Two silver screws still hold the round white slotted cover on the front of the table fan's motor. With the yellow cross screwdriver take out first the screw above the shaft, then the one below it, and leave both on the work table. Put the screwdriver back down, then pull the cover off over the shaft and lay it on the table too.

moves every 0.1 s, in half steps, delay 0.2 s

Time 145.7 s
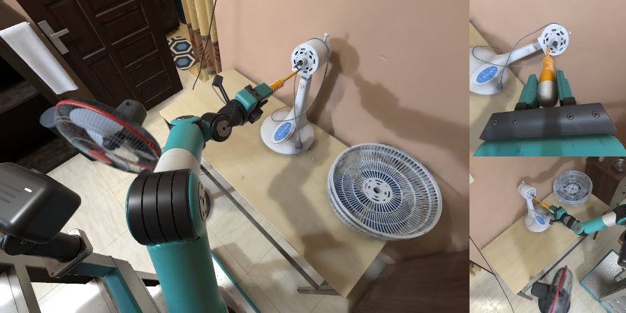C559 R517617372569515571504401516030e475574274

R501500503417482416500
R501500503419482417500
R500500500418482419500
R500500500417482416500
R499500502419482417500
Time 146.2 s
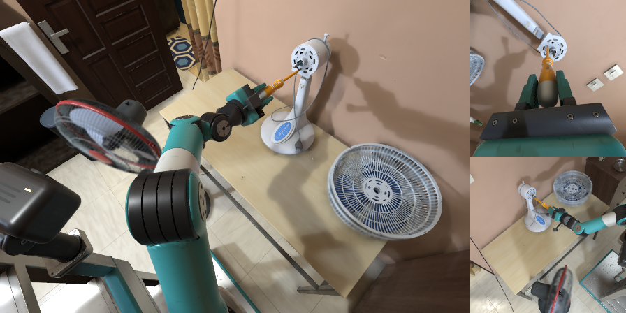C559 R517617373569515571441455567030e475574274

R501500503417482414500
R501500503417482416500
R501500503417482416500
R500500500417482416500
R500500500419482417500
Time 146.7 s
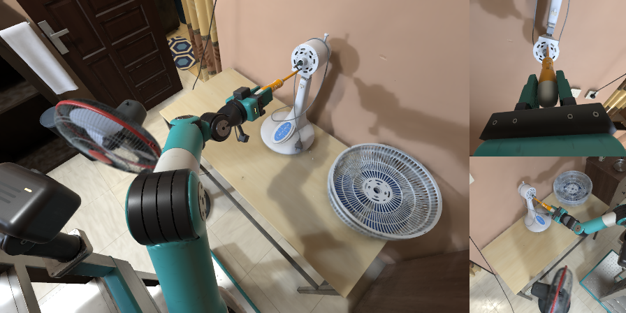C559 R517617373569515571437560549030e475574275

R500500500417482416500
R501500503417482416500
R501500503417482416500
R502500501417482416500
R502500501419482417500
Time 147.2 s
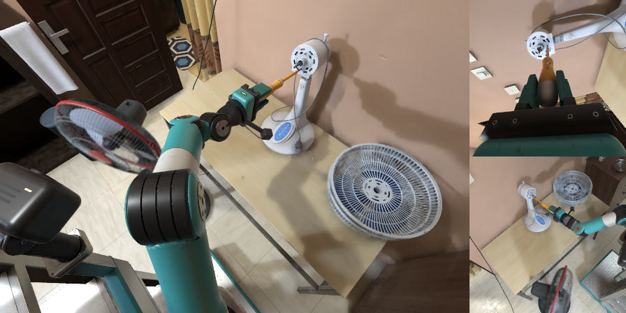C559 R517617373569515571504597476030e475574275

R502500501419482417500
R502500501417482416500
R502500501415482416500
R502500501419482417500
R500500500425482423500
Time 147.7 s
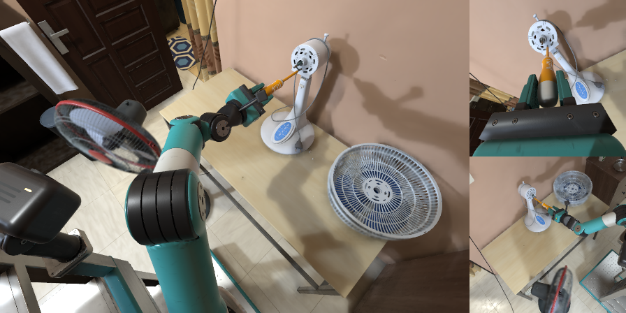C559 R517617372569515571569514429030e475574275

R499500497451488451500
R497500497489496488500
R497500497531506532500
R498498499565514565500
R500498500579518578500
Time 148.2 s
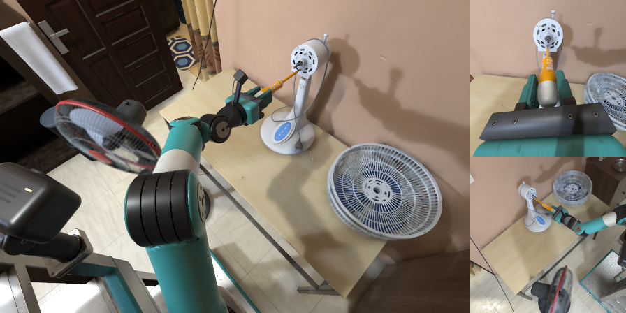C559 R516617372568515571573489432030e475574274

R499500502581518583500
R497500501583516584500
R498500499583518584500
R500500500580518580500
R500498500582516581500
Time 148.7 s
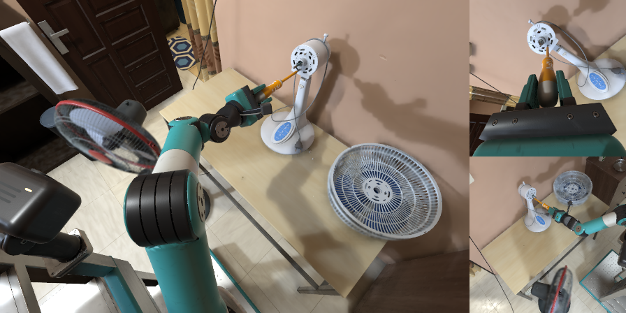C559 R516617372569515571531583453030e474574274

R500498500582516581500
R500498500581518583500
R500500500580518582500
R500500500580516580500
R500498500583518584500
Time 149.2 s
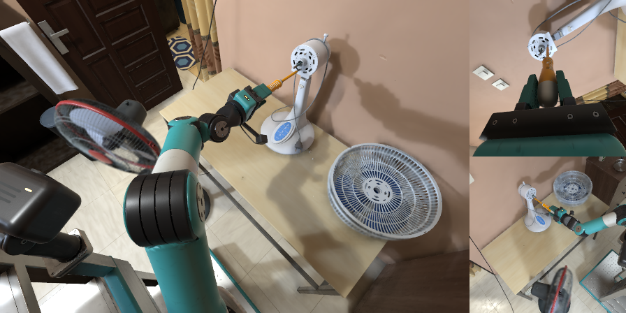C559 R516617372569515571455585526030e474574274

R500498500583518584500
R500498500583518584500
R500500500581516583500
R501500498580516580500
R501500498583518584500
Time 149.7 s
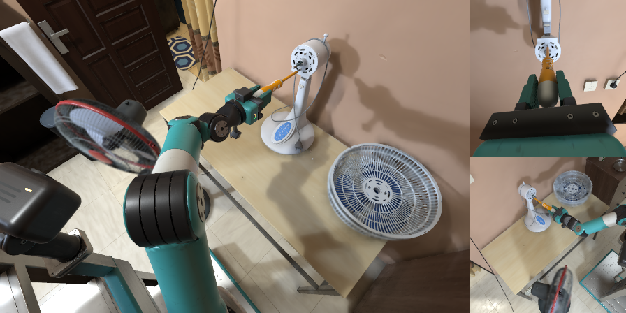C559 R516617372568515571431481570030e475574274

R500498500584518582500
R500498500582518581500
R500500500583518584500
R500500500580516580500
R500500500580516580500
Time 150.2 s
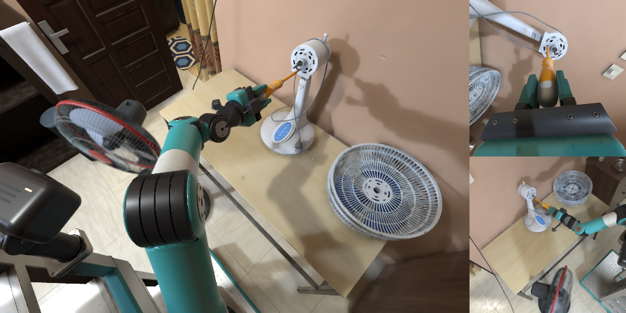C559 R516617372569515571485407534030e474574274

R501500498582518581500
R500500500580518580500
R500502500575516577500
R500500500549510549500
R500500500519504517500
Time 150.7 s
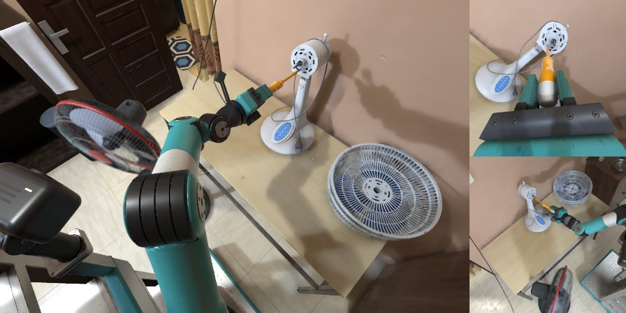C559 R516617372569515571555425462030e475574274

hold
R500498500500500500500
hold
hold
R500500500
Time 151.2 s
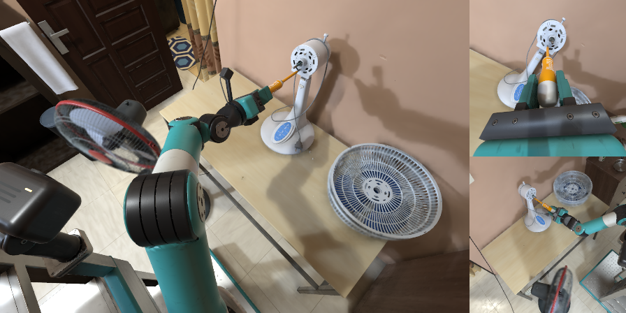C559 R516617372569515571560434456030e474574274

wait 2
R503502503
R504502506495498496500
R505500504467492466500
R501500503435486435500
R502500501420484420500
R502500501417482416500
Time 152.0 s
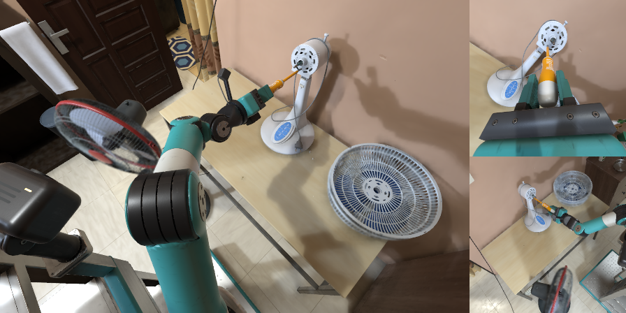C559 R517617372569514571542412477030e475574275

R502500501417482416500
R500500500416484418500
R501500503417482416500
R502500501419482417500
R502500501417482416500
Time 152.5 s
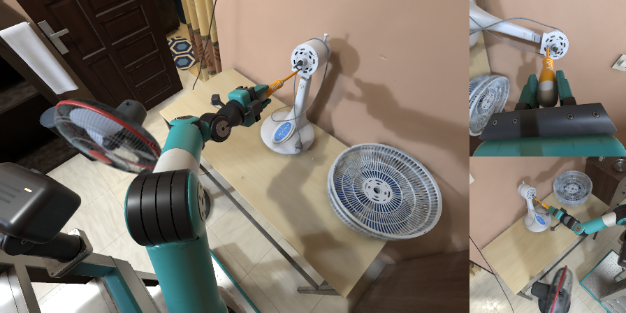C559 R517617372569514571465421550030e475574274

R499498502417484416500
R501500503418484419500
R502500501419482417500
R502500501419482417500
R501500503419482417500
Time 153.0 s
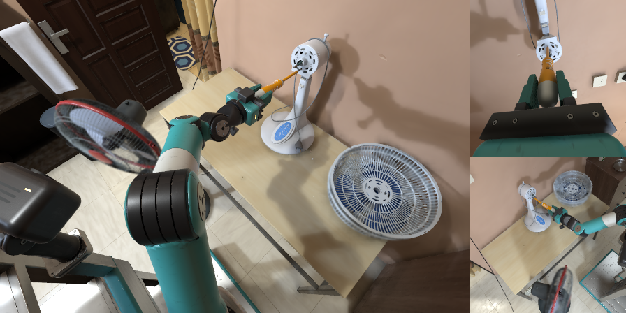C559 R517617372569515571427519566030e475574274

R501500503418484419500
R500500500417482416500
R500500500419482417500
R502500501419482417500
R501500503420482418500
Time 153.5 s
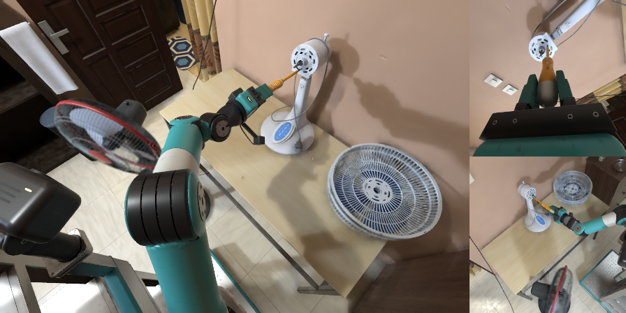C559 R517617372569515571473596506030e475574274

R502500501417482416500
R502500501417482416500
R502500501419482417500
R501502503419482417500
R499500502419482417500
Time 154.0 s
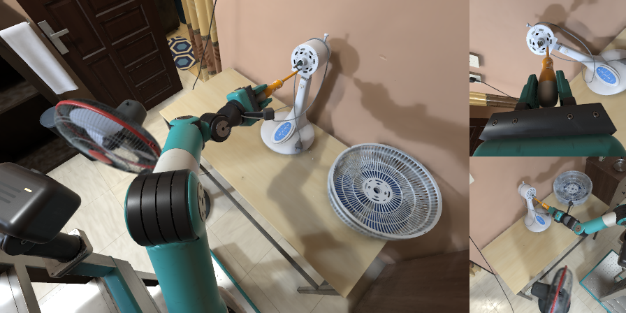C559 R517617372569515571554555436030e475574274

R500500500419482417500
R500500500421482422500
R499500497451488451500
R497500497491498490500
R498498499531506532500
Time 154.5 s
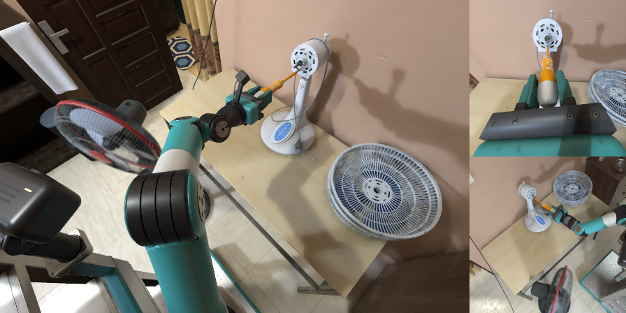C559 R517617372569515571572475436030e475574274

R498498499566514567500
R500500500579516578500
R500500500580518580500
R500500500581518583500
R498498499580516580500
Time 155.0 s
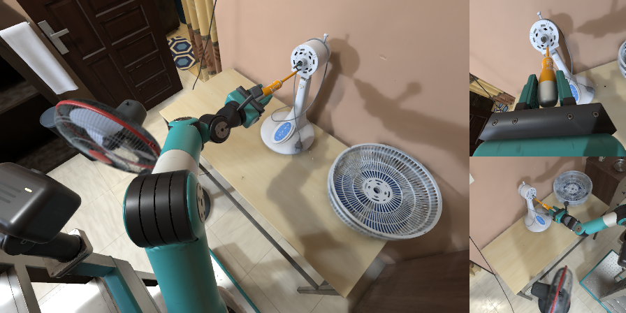C559 R516617372569515571556551435030e474574274

R497498501580518580500
R500498500580518580500
R500500500583518584500
R500500500581516583500
R500498500582516581500
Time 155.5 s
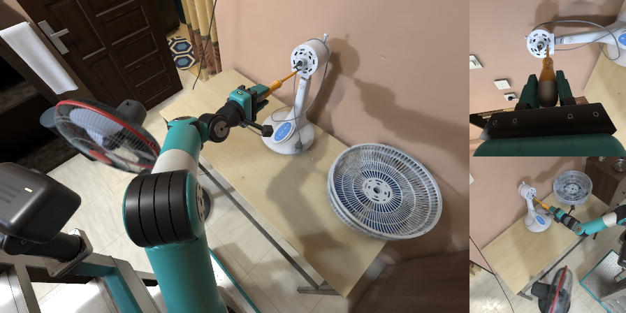C559 R516617372569515571483599496030e474574274

R500498500582518581500
R500500500581518583500
R500500500580516580500
R501498498581516583500
R500498500582518581500
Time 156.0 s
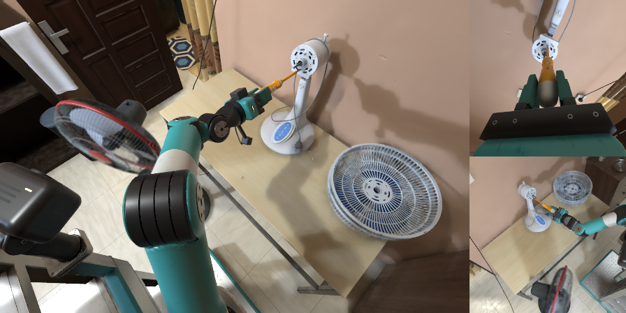C559 R516617372569515571429535561030e474574274

R500500500581518583500
R500502500580516580500
R503498499582518581500
R500500500581518583500
R500500500583516584500
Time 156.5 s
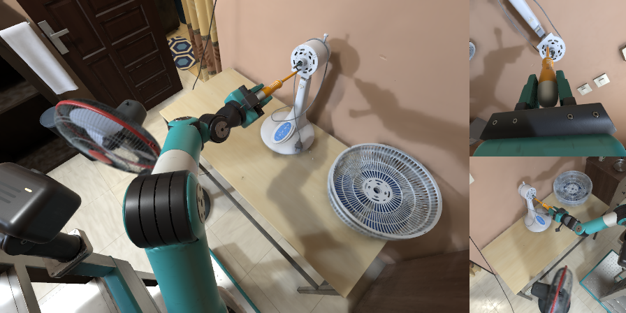C559 R516617372569515571454432558030e474574274

R501500498582518581500
R501500498582518581500
R500500500582516581500
R500500500580516580500
R500500500572516573500
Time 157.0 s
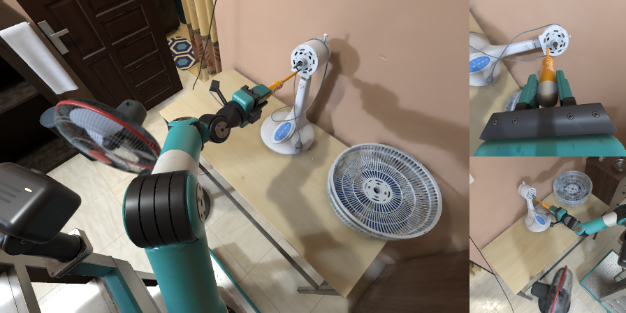C559 R516617371568514571532406489030e475573274

R500500500547510548500
R500500500518504517500
R500498500505502504500
hold
hold
